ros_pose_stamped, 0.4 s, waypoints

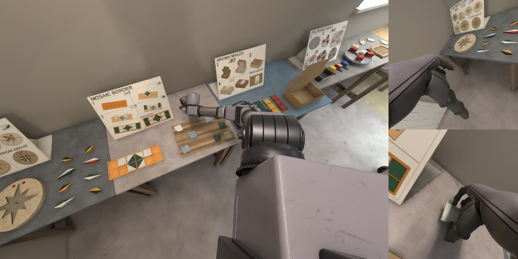R 362 -671 32, 0 -1 -100, 60 -80 1, 25, tips 15 19 108, 23 75 110, 5 43 71, -11 40 63, -27 38 56. L 563 267 289, 0 0 -100, -100 0 0, 72, tips 15 12 123, 26 -105 125, 5 -44 74, -11 -40 66, -27 -38 60. Base. Head -78 61. Camera 173 -64 848, 10 -47 -88, -98 -20 0
right_pose: {position: {x: 0.3620, y: -0.6712, z: 0.0317}, orientation: {x: 0.948, y: 0.318, z: 0.000, w: 0.003}}
right_gripper: {position: 0.0253}
right_thumb: {thumb_x: 0.0155, thumb_y: 0.0188, thumb_z: 0.1085}
right_index: {index_x: 0.0234, index_y: 0.0748, index_z: 0.1099}
right_middle: {middle_x: 0.0050, middle_y: 0.0435, middle_z: 0.0708}
right_ring: {ring_x: -0.0114, ring_y: 0.0400, ring_z: 0.0628}
right_little: {little_x: -0.0272, little_y: 0.0379, little_z: 0.0565}
left_pose: {position: {x: 0.5629, y: 0.2667, z: 0.2890}, orientation: {x: 0.707, y: -0.707, z: 0.000, w: 0.000}}
left_gripper: {position: 0.0716}
left_thumb: {thumb_x: 0.0150, thumb_y: 0.0123, thumb_z: 0.1230}
left_index: {index_x: 0.0259, index_y: -0.1052, index_z: 0.1245}
left_middle: {middle_x: 0.0050, middle_y: -0.0435, middle_z: 0.0743}
left_ring: {ring_x: -0.0113, ring_y: -0.0400, ring_z: 0.0661}
left_little: {little_x: -0.0270, little_y: -0.0376, little_z: 0.0600}
base: {forward: 0.0000, left: 0.0000, turn_left: 0.000}
head: {pan: -1.369, tilt: 1.067}

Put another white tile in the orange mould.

right_pose: {position: {x: 0.3688, y: -0.6027, z: 0.0702}, orientation: {x: 0.913, y: 0.407, z: 0.001, w: 0.002}}
right_gripper: {position: 0.0111}
right_thumb: {thumb_x: 0.0164, thumb_y: 0.0278, thumb_z: 0.1066}
right_index: {index_x: 0.0234, index_y: 0.0667, index_z: 0.1068}
right_middle: {middle_x: 0.0050, middle_y: 0.0435, middle_z: 0.0667}
right_ring: {ring_x: -0.0114, ring_y: 0.0410, ring_z: 0.0597}
right_little: {little_x: -0.0272, little_y: 0.0389, little_z: 0.0539}
left_pose: {position: {x: 0.5628, y: 0.2664, z: 0.2890}, orientation: {x: 0.707, y: -0.707, z: 0.000, w: 0.000}}
left_thumb: {thumb_x: 0.0150, thumb_y: 0.0120, thumb_z: 0.1231}
left_index: {index_x: 0.0259, index_y: -0.1054, index_z: 0.1244}
left_middle: {middle_x: 0.0050, middle_y: -0.0438, middle_z: 0.0746}
left_ring: {ring_x: -0.0112, ring_y: -0.0402, ring_z: 0.0665}
left_little: {little_x: -0.0267, little_y: -0.0377, little_z: 0.0599}
base: {forward: -0.0001, left: 0.0000, turn_left: 0.000}
head: {pan: -1.367, tilt: 1.067}
